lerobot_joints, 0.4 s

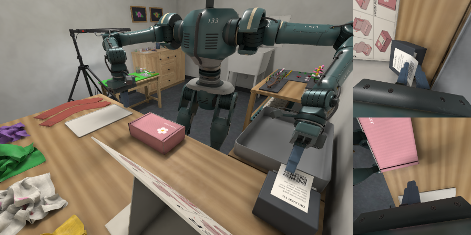R joints 82 43 -91 100 83 -85 -27, 464 -185 137, 0 0 -100, 100 -10 0, 0. L joints 64 91 -94 107 62 -23 -63, 453 459 95, 64 -8 -76, -76 9 -65, 19. Torso joints 433. Base. Camera 887 370 450, -72 -48 -51, -55 84 -2
{"right_j1.pos": 82.1, "right_j2.pos": 43.0, "right_j3.pos": -91.0, "right_j4.pos": 100.2, "right_j5.pos": 83.5, "right_j6.pos": -84.8, "right_j7.pos": -27.1, "right_grip.pos": 0, "left_j1.pos": 63.8, "left_j2.pos": 90.6, "left_j3.pos": -93.6, "left_j4.pos": 106.6, "left_j5.pos": 62.0, "left_j6.pos": -23.1, "left_j7.pos": -63.5, "left_grip.pos": 17, "t1.pos": 433.1, "forward.pos": 0.0, "left.pos": 0.0, "turn_left.pos": 0.0}

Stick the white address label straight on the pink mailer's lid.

{"right_j1.pos": 82.1, "right_j2.pos": 43.0, "right_j3.pos": -91.0, "right_j4.pos": 100.1, "right_j5.pos": 83.5, "right_j6.pos": -84.8, "right_j7.pos": -27.1, "right_grip.pos": 0, "left_j1.pos": 64.3, "left_j2.pos": 90.9, "left_j3.pos": -92.8, "left_j4.pos": 107.0, "left_j5.pos": 63.5, "left_j6.pos": -24.0, "left_j7.pos": -64.7, "left_grip.pos": 15, "t1.pos": 433.1, "forward.pos": 0.0, "left.pos": 0.1, "turn_left.pos": 0.0}
